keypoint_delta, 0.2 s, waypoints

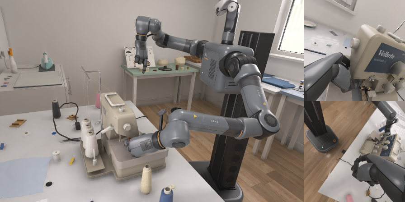R -59 239 1142, -28 83 49, 26 55 -79, 0, tips 35 77 95, 30 110 121, 6 40 65, -13 38 60. L -52 450 651, -32 52 79, 85 -21 49, 6, tips 17 -30 123, 25 -60 125, 6 -45 64, -14 -43 57. Base. Camera 1312, 2 38 92, 100 -6 0

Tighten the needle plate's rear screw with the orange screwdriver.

R500500500t500500500i500500500m500500500r500500500 L508496500485502494497499498t505477492i498524490m500500500r500500500 B500500500
